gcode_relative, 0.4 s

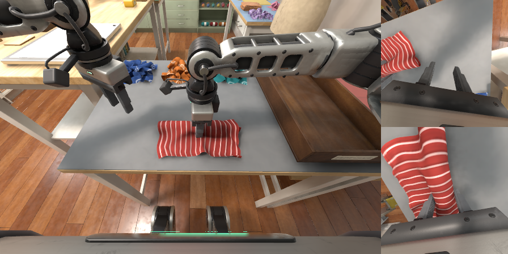R 370 -24 18, 0 0 -100, 100 4 0, 45. L 387 189 95, 0 0 -100, 50 87 0, 45. Base. Head 0 53. Camera 114 0 352, 61 0 -80, 0 -100 0

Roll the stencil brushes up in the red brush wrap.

T1 G91 G1 X0.5 Y0.0 Z0.2 A0.0 B0.0 C0.0 S41.9
